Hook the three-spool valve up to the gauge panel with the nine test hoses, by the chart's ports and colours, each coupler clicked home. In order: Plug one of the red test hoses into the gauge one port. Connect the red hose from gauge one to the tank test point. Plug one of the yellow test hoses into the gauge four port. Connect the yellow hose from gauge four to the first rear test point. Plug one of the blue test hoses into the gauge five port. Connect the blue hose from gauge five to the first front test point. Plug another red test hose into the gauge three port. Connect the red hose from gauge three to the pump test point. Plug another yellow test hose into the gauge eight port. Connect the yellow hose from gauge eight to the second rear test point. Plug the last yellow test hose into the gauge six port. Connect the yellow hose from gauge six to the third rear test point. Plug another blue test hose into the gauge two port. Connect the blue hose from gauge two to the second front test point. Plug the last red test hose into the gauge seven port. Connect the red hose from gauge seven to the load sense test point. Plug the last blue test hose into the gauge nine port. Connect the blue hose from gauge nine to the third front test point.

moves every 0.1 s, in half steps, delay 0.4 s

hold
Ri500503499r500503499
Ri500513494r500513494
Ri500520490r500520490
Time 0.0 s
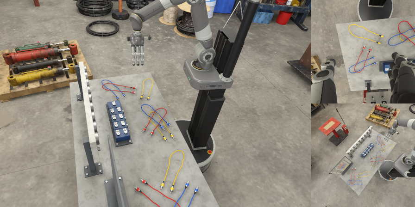C544 R482712595500600500518500402152t500408676i530590678m500590678r470590678e563591569

Ri500528482r500528482
Ri500522485r500522485
Ri500515489r500515489
Ri500508494r500508494
hold
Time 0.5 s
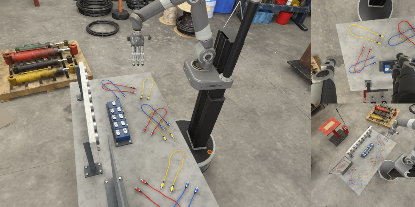C544 R482712595500600500518500402152t500408676i530605672m500590678r470605672e563591569

Rt500501500m500499500
R500498500t500509500m500491500
R500496500t500512500m500488500
Rt500511500m500489500
Rt500509499m500490499
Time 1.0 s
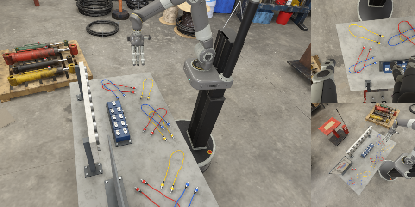C544 R482712595500600500518500402152t500407676i530624658m500590678r470624658e563591569

Rt500508499m500489499
Rt500507500m500489500
Rt500507500m500488500
Rt500507500m500488500
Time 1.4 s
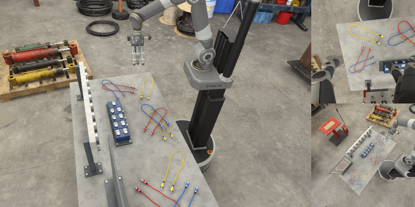C544 R482711595500600500518500402135t500419676i530624658m500577679r470624658e563591569

Rt500507500m500488500
Rt500508500m500488500
Rt500508499m500488499
Rt500509500m500488495
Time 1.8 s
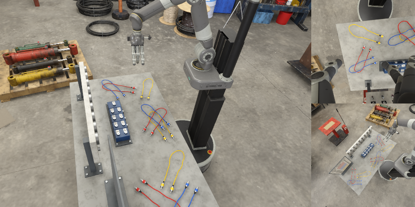C544 R482711595500600500518500402113t500427676i530624658m500564678r470624658e563591569

R500492500t500510500m500488489e500494500
R500478500t500510500m500486483e500480500
R500464500t500510500m500489487e500466500
R500454500t500509499m500490492e503458501
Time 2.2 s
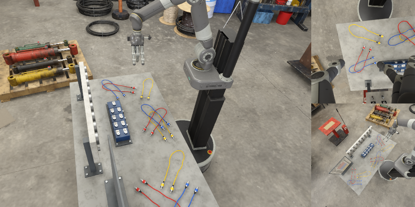C544 R482711595500600500518500402090t500436676i530624658m500549678r470624658e563591569

R500450500t500511493m500490498e504456500
R500454500t500512488m500488499e503458501
R500460500t500512485m500495500e500460500
R500462500t500513487m500495500e500460500
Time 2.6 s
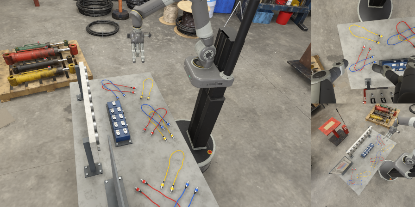C544 R482705595500600500518500402064t500446676i530624658m500533661r470624658e563587569

R500462500t500510492m500497500e500460500
R500466500t500508496e497462499
R500478500t500505499e493468499
Rt500505500
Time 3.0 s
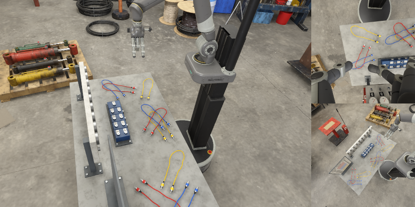C544 R482695595500600500518500402038t500461664i530624658m500523660r470624658e564578570

Rt500507501
hold
Rt500505500
Rt500500499m500498500
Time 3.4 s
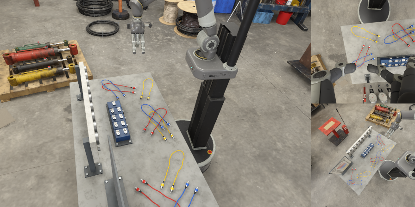C544 R482689595500600500518500402026t500470657i530624658m500520660r470624658e563570570

R500500500t500504498i500499501m500491497r500499501 B500500502
Rt500501500i500501499m500498500r500501499 B499500507
Rt500505498i500499501m500493496r500499501 B498500515
Rt500501501i500502498m500505502r500502498 B498500525
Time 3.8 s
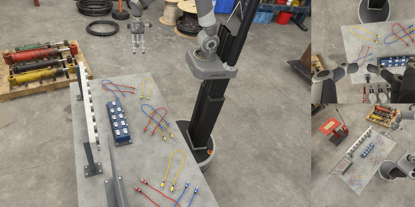C544 R482689595500600500518500402020t500476658i530624658m500520660r470624658e563569570

B497500533
R499500498 B496500541
B495500548
R501498497i500503497m500501500r500503497 B494500555
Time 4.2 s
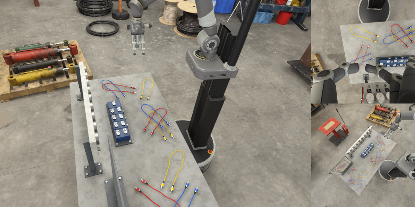C544 R482689591500600500521500402012t500479657i530623659m500514658r470623659e564569569

B493500561
B493500567
B493500571
B492499575
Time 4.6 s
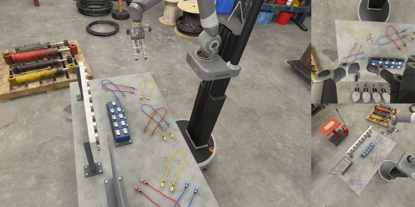C544 R483689574500600500534500406017t500479658i530623659m500519660r470623659e566569563

B491499578
R502500499 B491499580
B492499581
B492499581
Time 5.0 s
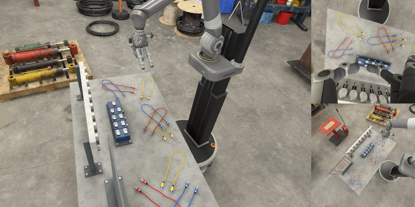C544 R489689548500600500553500415018t500478658i530622659m500519660r470622659e573569555

B491499579
B491499578
B492499575
B493499572
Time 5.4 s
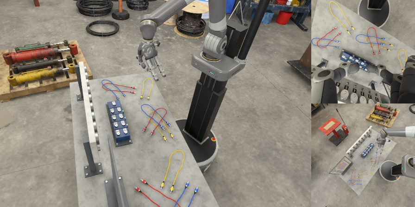C544 R504689519500600500572500431018t500478658i530622659m500519660r470622659e583569547

B493499567
B494499561
B494500555
R498500501 B495500549
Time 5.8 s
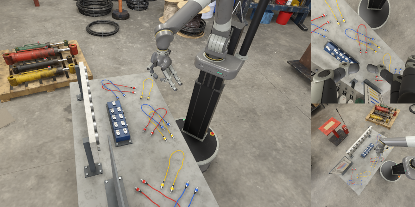C544 R523689496500600500586500450018t500478658i530622659m500519660r470622659e594569542

B496500542
R498500501 B497500535
B497500526
B498500518
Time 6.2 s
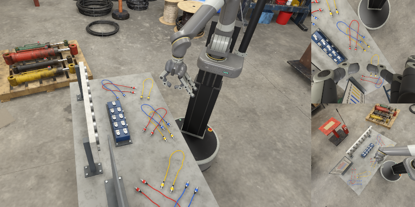C544 R542689482500600500594500466018t500478658i530622659m500519660r470622659e603569539

R497498503 B499500509
B504500504
B514500504
R500502496 B527500508
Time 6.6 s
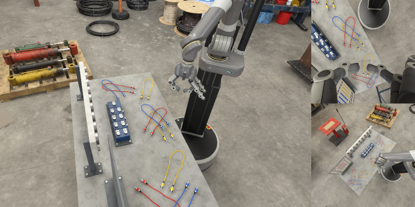C544 R553689476500600500597500476018t500478658i530622659m500519660r470622659e609569539

B539500513
B549501517
B557501520
B560501520
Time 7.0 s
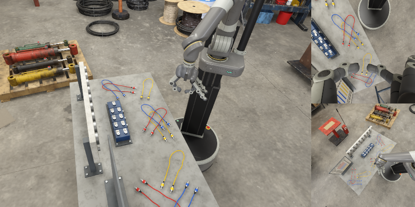C544 R553689472500600500597500477018t500478658i530622659m500519660r470622659e609569537

B561501520
B558501519
B552501517
B542501514
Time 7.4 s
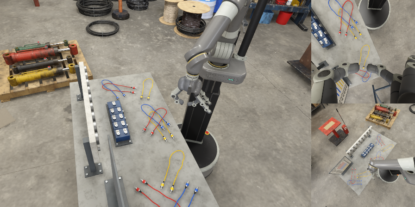C544 R555689446500600500598500482018t500478658i530622659m500519660r470622659e607569516

B531500510
B519500505
B507500501
B500500494
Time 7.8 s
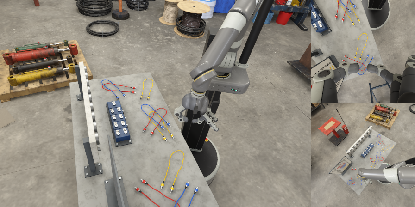C544 R558689418500600500599500488018t500478658i530622659m500519660r470622659e606569490

B499500484
B499500474
R497502497 B499500465
B500500457
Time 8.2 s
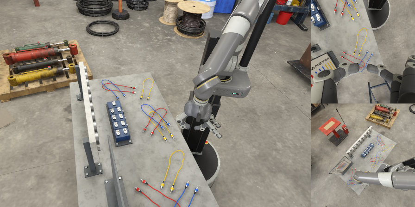C544 R558689410500600501599500489018t500478658i530622659m500519660r470622659e606569481

B500500450
R498500501 B499500444
B499500437
B499500431
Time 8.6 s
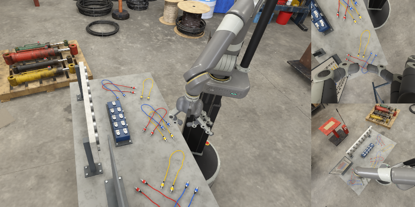C544 R548689416500600500598500481018t500478658i530622659m500519660r470622659e603569482

B499500427
B499500424
B499500422
B499500420
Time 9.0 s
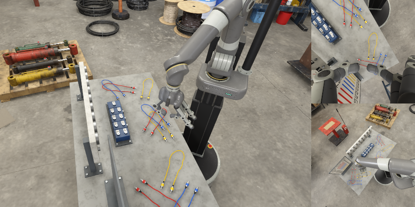C544 R529689430500600500593500463018t500478658i530622659m500519660r470622659e595569485

R501500502 B500500419
B500500420
B499500422
B499500425
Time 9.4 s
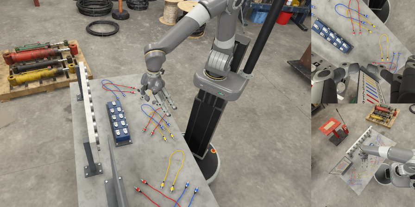C544 R508689454500600500582500443018t500478658i530622659m500519660r470622659e585569491

R501498502 B499500428
B499500433
B499500439
B499500445
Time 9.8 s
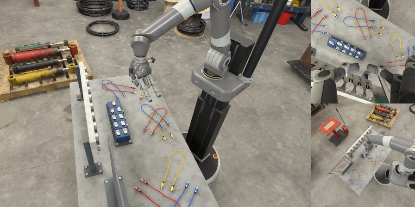C544 R493689482500600500566500424018t500478658i530622659m500519660r470622659e576569500

R501500497 B500500452
B500500460
B500500469
B499500477
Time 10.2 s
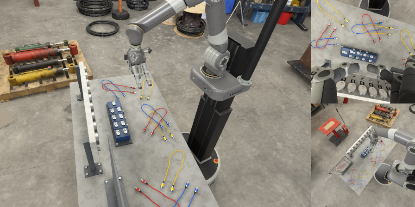C544 R486689508500600500549500413018t500478658i530622659m500519660r470622659e571569509

B500500486
R501500497
hold
hold
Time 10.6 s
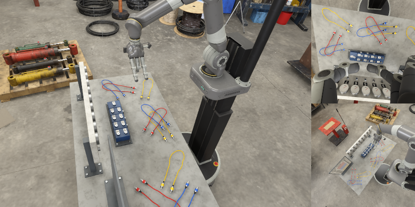C544 R484689523500600500539500408018t500478658i530622659m500519660r470622659e568569515

hold
hold
hold
R501502497
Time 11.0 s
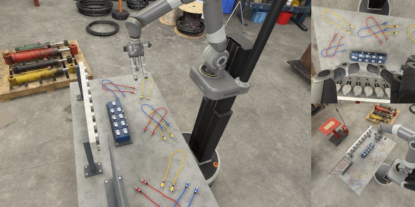C544 R484689524500600500537500407018t500478658i530622659m500519660r470622659e568569516

R508516488
R516534476500506500500
R521554467498532501500
R522564464494558501500
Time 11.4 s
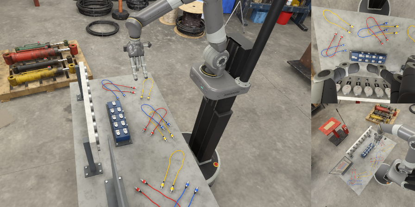C544 R484689524500600500537500407018t500478658i530622659m500519660r470622659e568569516

R518556470491574500500
R515544478491580500500
R513536484490582498500
R511532486489584496500
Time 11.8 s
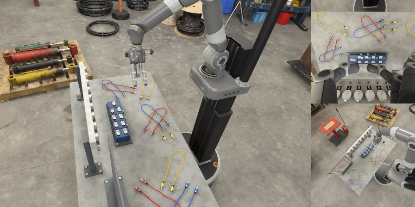C544 R487698519500600499521499402018t500478658i530622659m500519660r470622659e567570514

R511530484489582494500e489510479
R511532484489582494500
R511530484491580493500
R510530487490580491500
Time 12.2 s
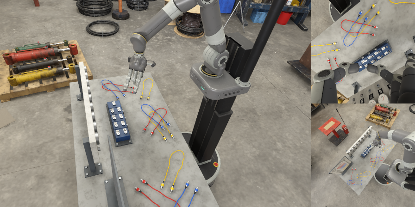C544 R490708514499600493461493408018t500478658i530622659m500519660r470622659e563572510

R510530487489582490500
R510530487488580488500
R511530484487580486500e481516476
R511530484487580486500e481518471
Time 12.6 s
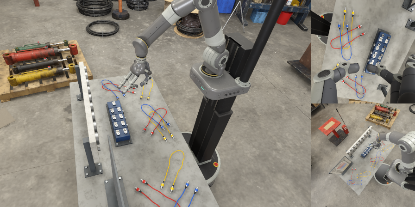C544 R492715510497599486414491450018t500478658i530622659m500519660r470622659e561574505

R511532484489580485500
R509532485488578483500
R509530485488578481500
R511530486487578480500
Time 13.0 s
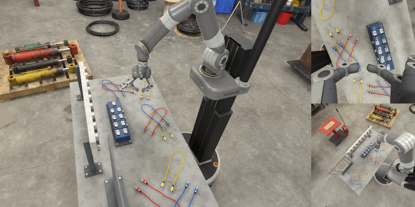C544 R495722507497598479401499512018t500478658i530622659m500519660r470622659e557578501

R511530486487578480500
R509530485487578480500
R509532485486578478500
R511532484487578475500e477532473
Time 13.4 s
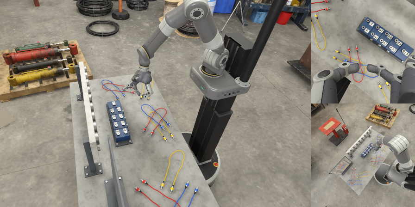C544 R497729503496596473427515566018t500478658i530622659m500519660r470622659e552582495

R511530484486576473500e479534472
R509530485486576473500
R510530487485576471500
R511530486485574471500
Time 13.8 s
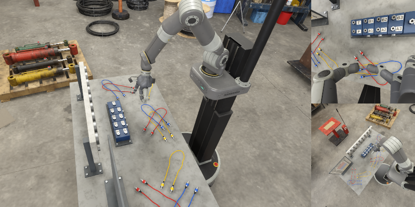C544 R499736500494594467482532593018t500478658i530622659m500519660r470622659e547588490

R511532484486574469500
R509532485486574467500
R509532485486574467500
R510532487485574465500
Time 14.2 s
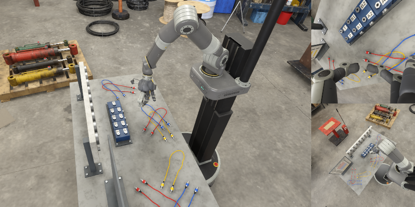C544 R501743496493592461543538582018t500478658i530622659m500519660r470622659e542595485

R510532487485572465500
R511534484484572463500
R512540482483570461500
R511546480484566463500e471552489
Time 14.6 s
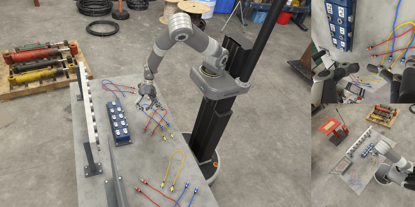C544 R503750493492589455588528539018t500478658i530622659m500519660r470622659e537602482

R512558482489554470500
R513564484490538478500
R507552491495520489500
R501534497
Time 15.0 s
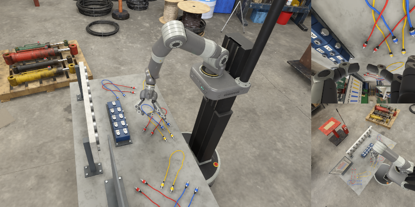C544 R505758489491585449599501483018t500478658i530622659m500519660r470622659e531611480

R502518499
R501508502
hold
R500500500
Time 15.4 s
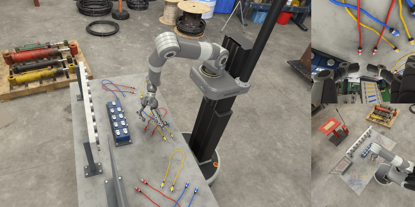C544 R507770486490584447591486460018t500478658i530622659m500519660r470622659e525624478

hold
hold
R500500500
hold
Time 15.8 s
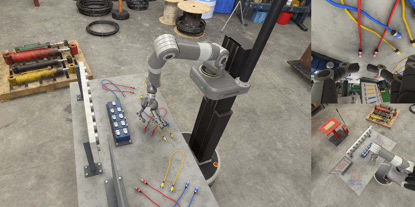C544 R507772486490584447591486461018t500478658i530622659m500519660r470622659e524626478

R500504500
R497522499
R496542495499498498500
R496554495
R497554497
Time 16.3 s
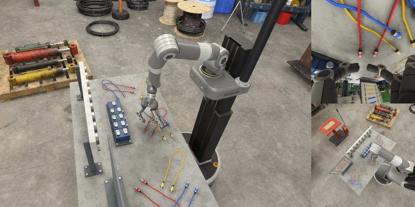C544 R507772486490584447591486461018t500478658i530622659m500519660r470622659e524626478

R499546498
R500534500
R501516502
R503506501
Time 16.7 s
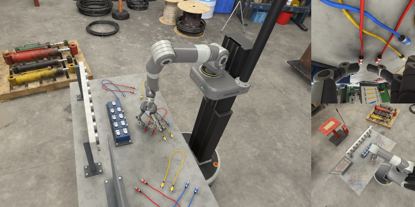C544 R506782485491584446591485462018t500478658i530622659m500519660r470622659e521634478

R503506501500498500500
Rt500498502
hold
Rt500497503
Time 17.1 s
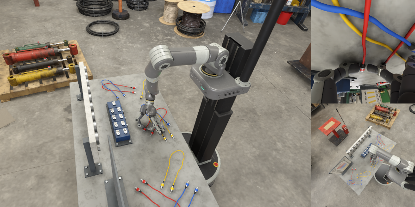C544 R506787485490584446591486462016t500480656i530622659m500519660r470622659e519641478

hold
R502506499t500496504
Rt500501503i500502498m500496500r500502498
Rt500503502m500495500
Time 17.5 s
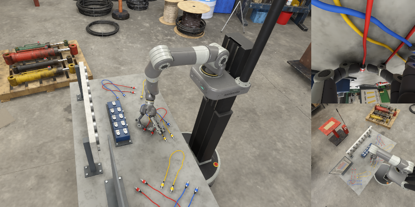C544 R506787485490584446592486462016t500480656i530622659m500519660r470622659e519641478

Rm500495500
Rt500503501m500495500r500503497
Rt500501500m500494497r500503497
Rt500507496i500499500m500483490r500499500
R505508496t500514492i500496503m500474482r500496503
Rt500516491i500493505m500473481r500494505
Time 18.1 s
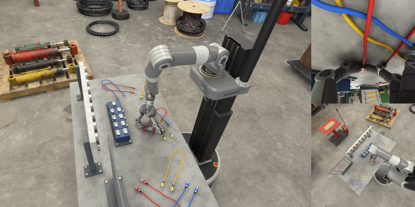C544 R506787485490584446592487462011t500482657i530621660m500516660r470621660e519641478

R506504498t500517491i500494505m500471481r500494504
R504498498i500494504m500471480r500496503
R502490499t500518490i500495504r500496503e506494493
R499480498t500519489i500495503m500470479r500494504e508484492
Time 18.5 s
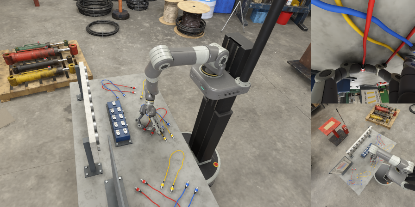C544 R506787485490584446592487462009t500482656i530617663m500515660r470617664e519641478

R502472499i500494504r500497502
R500458500t500516491i500495503m500474483r500498501
R500444500t500513493i500492505m500478487r500496502
R500440500t500510495m500484491
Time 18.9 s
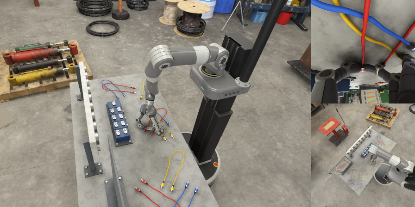C544 R506786485491584446592485462008t500482657i530611668m500514660r470611668e519640478

R500444500500500500500t500509495r500495503
R500458500i500499500r500496502
R500474500i500501499
R500488500
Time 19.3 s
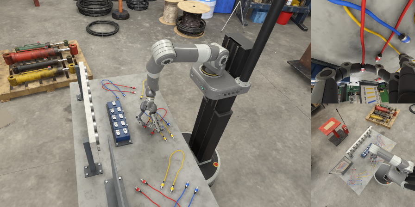C544 R506777485491584446591486462008t500483658i530605672m500514661r470606671e522631478

Ri500499500r500498500
Rr500498501
Ri500497501r500497501
Ri500497501r500496502
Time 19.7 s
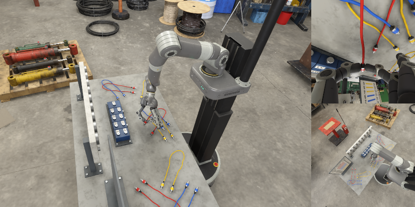C544 R506768485491584446591486462008t500483658i530601674m500514661r470600674e526622478

R501496502i500496502r500497501
R503474507
R505446515
R509416526496500502500
R514398537495500504500t500510494i500499500m500483490e538412542
